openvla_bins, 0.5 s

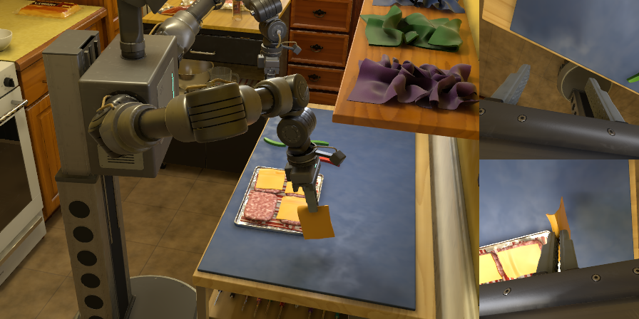R 172 108 1373, 23 87 44, -26 49 -83, 5. L 104 -242 1984, -1 86 51, -2 51 -86, 80. Base. Camera 916, 1 -86 -51

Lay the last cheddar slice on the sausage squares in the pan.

59 95 173 135 106 150 14 128 128 128 128 128 128 186 128 128 128
